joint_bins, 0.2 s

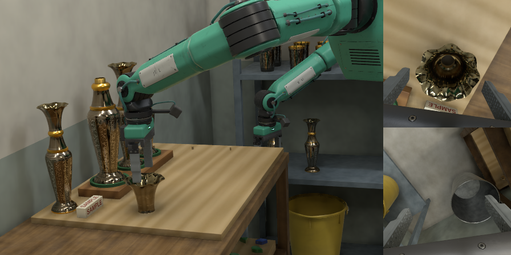R joints 64 26 -105 82 -112 62 -116, 561 -127 746, 0 0 -100, 0 100 0, 110. L joints 91 99 -113 101 85 -68 37, 377 648 945, 0 0 -100, -55 84 0, 110. Torso joints 740. Base. Camera -692 1599 1394, 67 -71 -24, -74 -67 -6

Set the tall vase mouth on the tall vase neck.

128 128 128 128 128 128 128 255 122 124 122 124 128 140 128 255 128 128 128 128
